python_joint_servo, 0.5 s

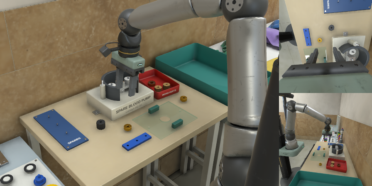R joints 47 23 51 102 -13 63 -83, 516 -33 141, 1 10 -100, 100 1 1, 51. Torso joints 414. Camera -239 576 710, 64 -57 -52, -66 -75 1
arm.servo_j([0.817, 0.399, 0.888, 1.776, -0.235, 1.108, -1.443])
arm.gripper.move(0.051)
torso.move(0.414)

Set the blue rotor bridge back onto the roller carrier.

arm.servo_j([0.860, 0.159, 0.926, 2.133, -0.158, 0.916, -1.426])
